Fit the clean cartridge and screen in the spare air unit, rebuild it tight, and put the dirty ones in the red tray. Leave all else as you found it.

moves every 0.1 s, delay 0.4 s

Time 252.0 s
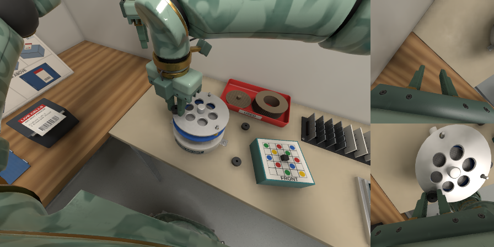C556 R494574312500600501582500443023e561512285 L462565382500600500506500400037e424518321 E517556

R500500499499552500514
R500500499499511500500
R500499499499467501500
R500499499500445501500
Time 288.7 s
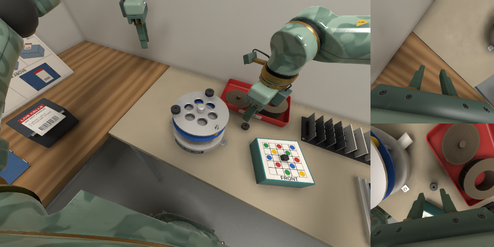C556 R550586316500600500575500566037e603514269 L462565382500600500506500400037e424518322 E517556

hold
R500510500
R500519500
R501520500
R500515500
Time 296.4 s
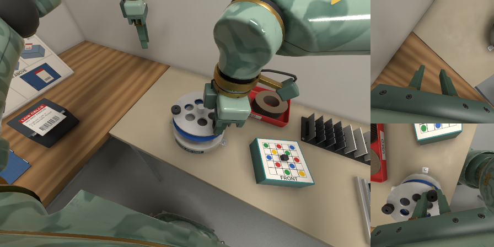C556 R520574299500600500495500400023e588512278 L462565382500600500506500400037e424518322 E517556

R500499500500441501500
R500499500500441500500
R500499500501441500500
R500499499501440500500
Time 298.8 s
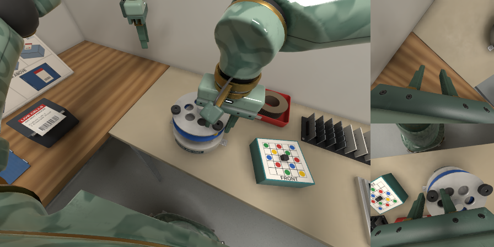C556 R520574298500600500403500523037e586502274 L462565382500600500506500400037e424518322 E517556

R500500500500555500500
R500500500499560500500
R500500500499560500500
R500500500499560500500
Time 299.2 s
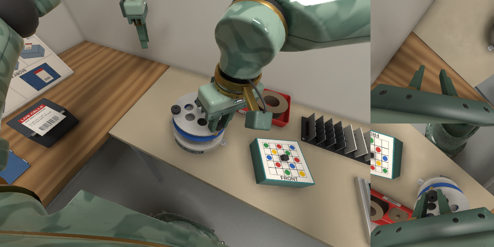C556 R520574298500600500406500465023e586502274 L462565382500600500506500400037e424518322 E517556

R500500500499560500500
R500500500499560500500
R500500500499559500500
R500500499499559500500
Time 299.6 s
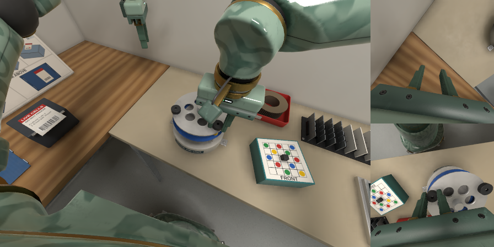C556 R520574298500600500411500546023e586503275 L462565382500600500506500400037e424518322 E517556

R501500499499560500500
R501500499499560500500
R500500499499560501500
R500500499499560501500e502502500
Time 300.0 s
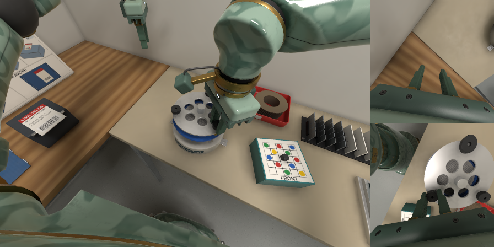C556 R520574299500600501468500595023e586504275 L462565382500600500506500400037e424518322 E517556

R500500499499559501500
R500500499499560501500
R500500499499560501500
R500500499499559501500
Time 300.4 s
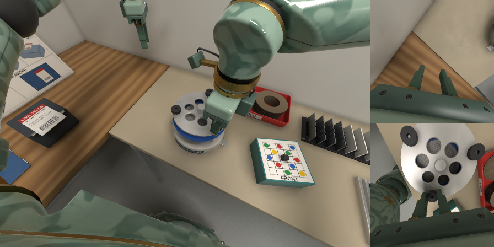C556 R520574298501600501562499579023e587505276 L462565382500600500506500400037e424518322 E517556

R500500499500559501500
R500500499500560501500
R500500499500560501500
R500500499500559501500
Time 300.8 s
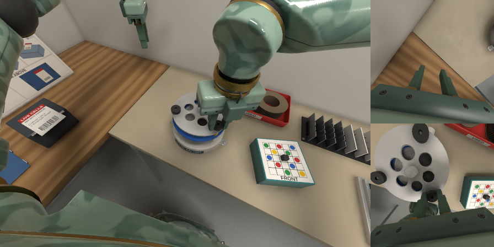C556 R520574298501600500600499503023e587506276 L462565382500600500506500400037e424518321 E517556

R500500499500559501500
R500500499499560500500
R500500499499560500500
R500500499499556501500
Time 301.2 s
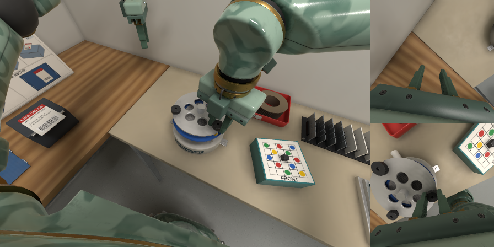C556 R520574298501600500566500425023e588508277 L462565382500600500506500400037e424518321 E517556

R500500499500535501500
R500500499500513501500
hold
hold
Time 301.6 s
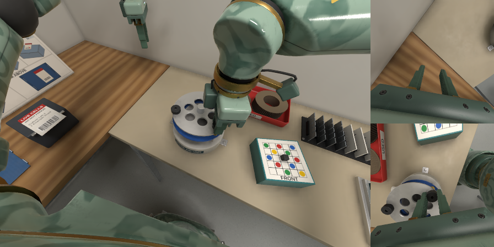C556 R520574298501600500496500400023e588511278 L462565382500600500506500400037e424518322 E517556

R500500500500476500514
R500500500500451500500
R500500499500442501500
R500499499500440501500
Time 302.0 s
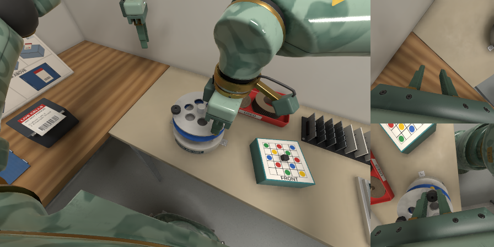C556 R520574298500600500455501411023e589512278 L462565382500600500506500400037e424518321 E517556

R500499499500441500500
R499499500501440500500
R499500500501441500500
R500500499501441500500
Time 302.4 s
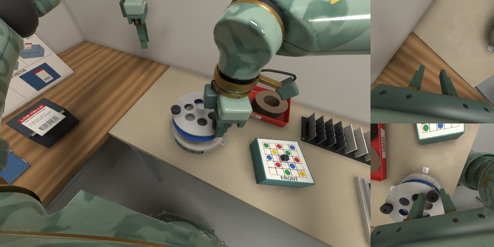C556 R520574298500600500510500400037e588511277 L462565382500600500506500400037e424518321 E517556

R500499499500441500500
R500499499500441500500
R500499499501440500500
R500500500501440500500
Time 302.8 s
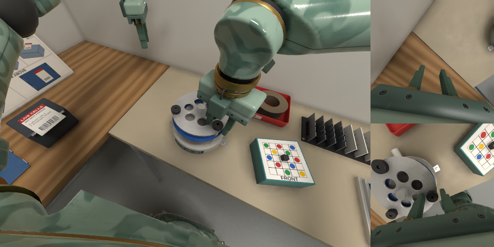C556 R520574298500600500583500444037e588508277 L462565382500600500506500400037e424518321 E517556

R500499500500440500500
R500499499500441500500
R500500499501441500500
R500500499501441500500
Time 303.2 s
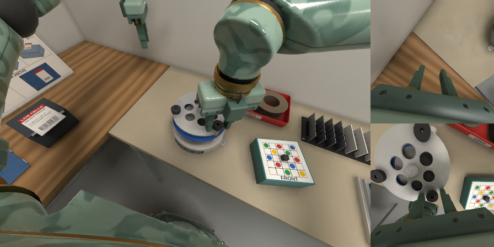C556 R520574298500600500599500516037e587506276 L462565382500600500506500400037e424518321 E517556

R500499500500440500500
R500499500500441500500e498494498
R500499499500440500500
R499500499500441500500
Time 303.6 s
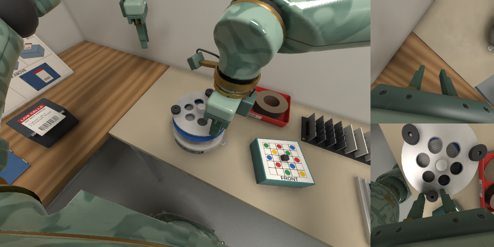C556 R520574298500600500541500591037e587505275 L462565382500600500506500400037e424518321 E517556

R500500499500440500500
R500500500500441500500
R500499499501441500500
R500499499501440500500
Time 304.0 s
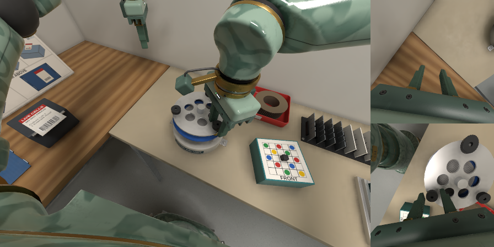C556 R520574299500600500466500594037e586503275 L462565382500600500506500400037e424518321 E517556

R500499499500441500500
R500500500500449500472
R500500500500489500500
R500499499500533500500
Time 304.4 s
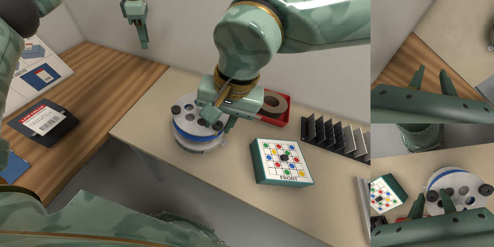C556 R520574299500600500403500523037e586502275 L462565382500600500506500400037e424518322 E517556

R500499499500555500500
R500499499499560500500
R500499499499559500500
R500499499499560500500
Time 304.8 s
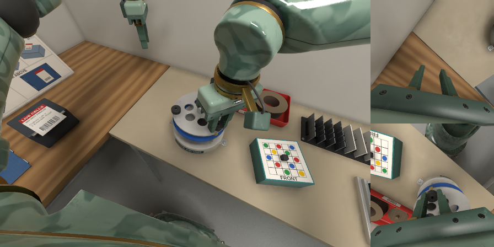C556 R520574299500600500406500465023e586502275 L462565382500600500506500400037e424518322 E517556

R500499499499560500500e500498499
R500499499499560500500
R500499499499560500500
R500499499499559500500
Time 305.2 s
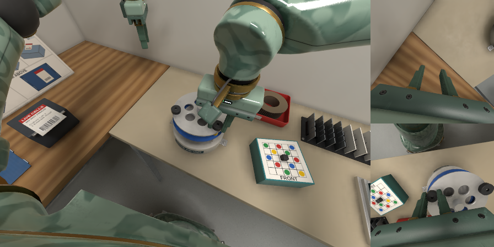C556 R520574299500600500407500536023e586503275 L462565382500600500506500400037e424518322 E517556

R500499499499559500500
R500499499499560501500
R500499499499559501500
R500499499499560501500
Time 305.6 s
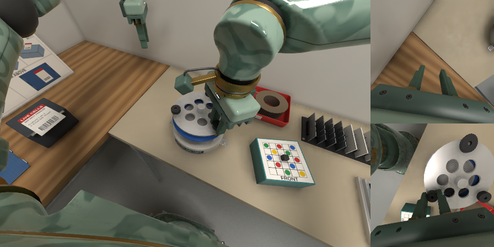C556 R520574298500600501479499598023e586502275 L462565382500600500506500400037e424518321 E517556

R500499499499559501500
R500499500499560501500
R500499500499559501500
R500500500500560501500
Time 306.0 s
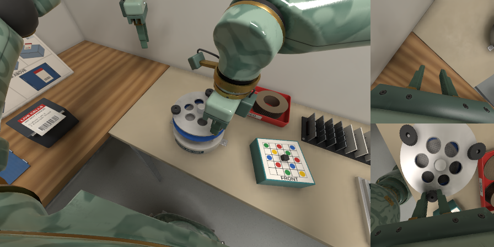C556 R520574298501600501562499579023e586504275 L462565382500600500506500400037e424518321 E517556

R500500500500560501500
R500500500500560501500
R500500500500560501500
R500500500500559501500
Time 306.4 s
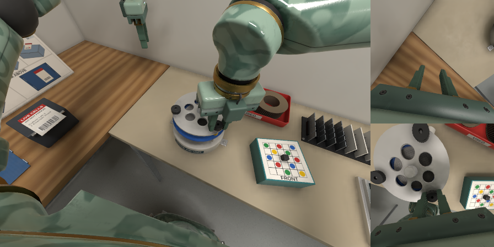C556 R520574298501600500600499504023e587505276 L462565382500600500506500400037e424518322 E517556

R500500500500559501500
R500500499500560501500
R501500499500559501500
R501500499500551501514
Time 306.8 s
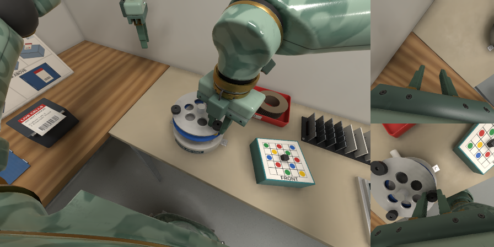C556 R520574298501600500566499425023e587508277 L462565382500600500506500400037e424518322 E517556

R501500499500511500500
R500499499500467500500
R499499500500445500500
R499499499500440501500
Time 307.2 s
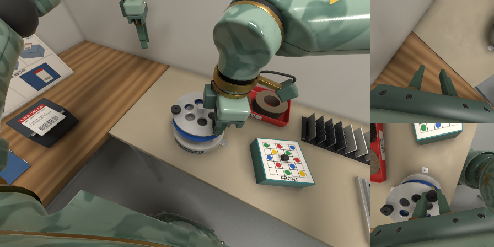C556 R520574298500600500495500400023e588510277 L462565382500600500506500400037e424518321 E517556

R500500499500440501500
R500500499501440500500
R500499500501440500500
R500499500501440500500
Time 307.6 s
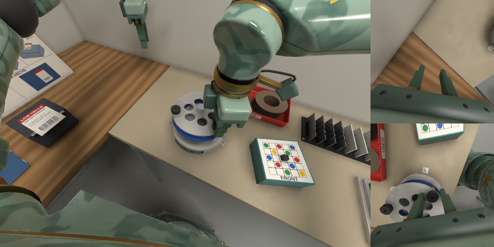C556 R520574298501600500509500400037e588510277 L462565382500600500506500400037e424518322 E517556

R500499499500441500500
R499500499500441500500
R499500500501441500500
R500499499501440500500
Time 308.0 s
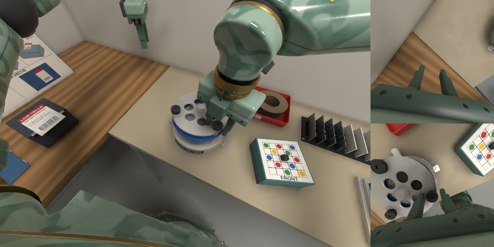C556 R520574298500600500583500444037e588508276 L462565382500600500506500400037e424518321 E517556

R500499499500441500500
R500499499500440500500
R500500500501440500500
R500500499501441500500
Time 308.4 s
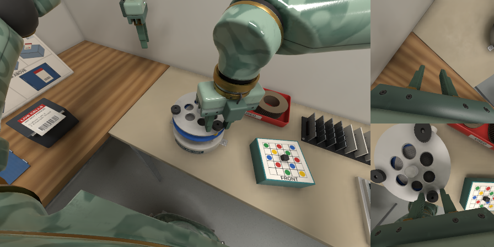C556 R520574298500600500596500528037e587506276 L462565382500600500506500400037e424518321 E517556

R500499499500441500500
R500499500500441500500
R500499500500441500500
R500500499500441500500
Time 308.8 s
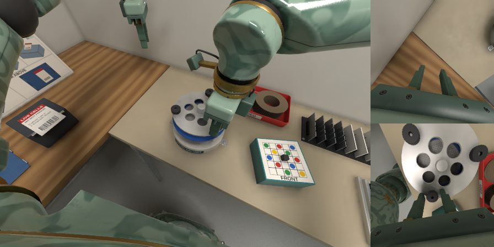C556 R520574298500600500550500587037e587504275 L462565382500600500506500400037e424518321 E517556

R500500499500441500500
R500499499500441500500
R500499499500440500500e499495498
R500499499501440500500
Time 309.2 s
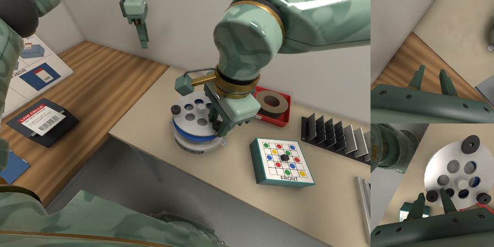C556 R520574298500600500455500589037e586503275 L462565382500600500506500400037e424518321 E517556

R499500500501440500500
R500500500500445500500
R500500499500465500500
R500499499500487500500
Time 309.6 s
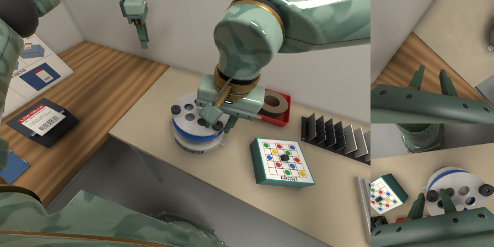C556 R520574298500600500403500524037e586502275 L462565382500600500506500400037e424518321 E517556

hold
hold
R500500500500524500472
R500500499500549500500
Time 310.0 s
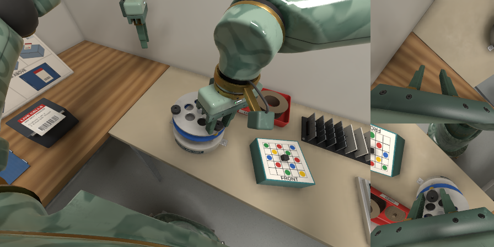C556 R520574298500600500412500452037e586501274 L462565382500600500506500400037e424518321 E517556

R500500499500559500500
R500499499499559500500
R500499499499560500500
R500499499500560500500
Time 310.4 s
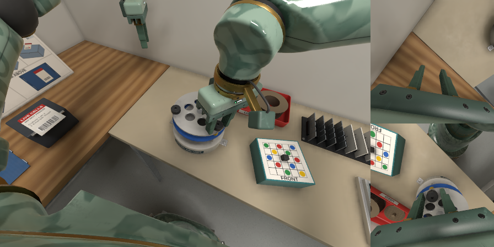C556 R520574298500600500408500462035e586502274 L462565382500600500506500400037e424518321 E517556

R500499499500560500500
R500499499499559500500
R500499499499559500500
R500499499499560500500e500500500
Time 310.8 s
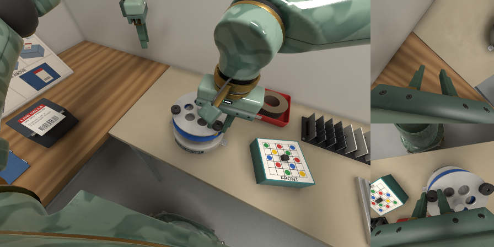C556 R520574298500600500411500546024e586503275 L462565382500600500506500400037e424518321 E517556

R500499499499560500500
R500499499499560500500
R500500499499559500500
R500500500499560500500
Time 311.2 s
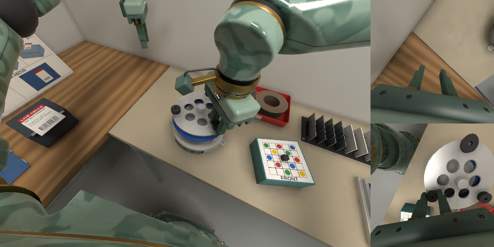C556 R520574298500600501479499598024e587504275 L462565382500600500506500400037e424518321 E517556

R500500500499560501500
R500500500499560501500
R500500500500559501500
R500500500500559500500
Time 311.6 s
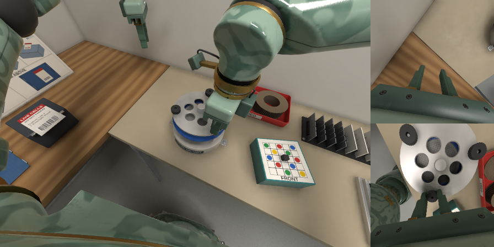C556 R520574298500600501561499579024e587504275 L462564382500600500506500400037e424518321 E517556

R500500500500559500500
R500500500500559500500
R500500500500559500500
R501500500500559501500
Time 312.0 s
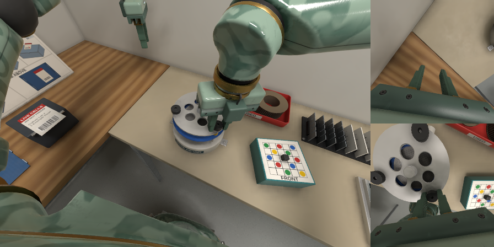C556 R520574298500600500600500503024e587506276 L462564382500600500506500400037e424518322 E517556

R501500500500560501500
R501500500499559500500
R501500500499559500500
R501500499499552500513
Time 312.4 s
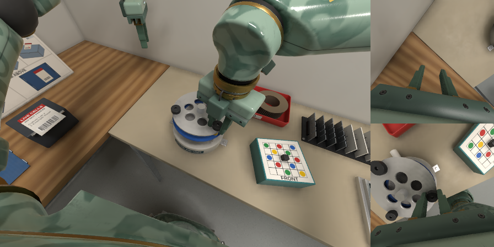C556 R520574298501600500567500425024e587508277 L462564382500600500506500400037e424518322 E517556

R501500499499512500500
R501499499500467500500
R499499499500445500500
R499499499500441500500
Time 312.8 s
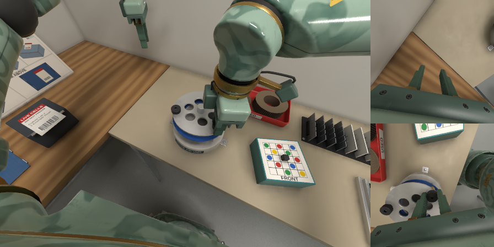C556 R520574298500600501486501401024e588511278 L462564382500600500506500400037e424518322 E517556

R500500500500441500500
R500500500501440500500
R500499499501440500500
R500499499500441500500
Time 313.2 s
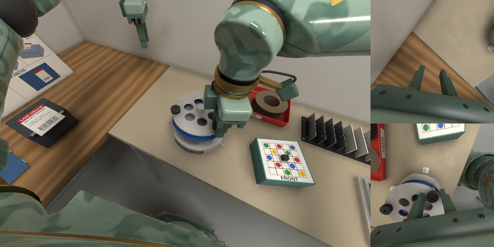C556 R520574298500600500510500400037e588511277 L462564382500600500506500400037e424518321 E517556

R500499499500441500500
R500500499500440500500e498492498
R500500499501440500500
R500499499501441500500
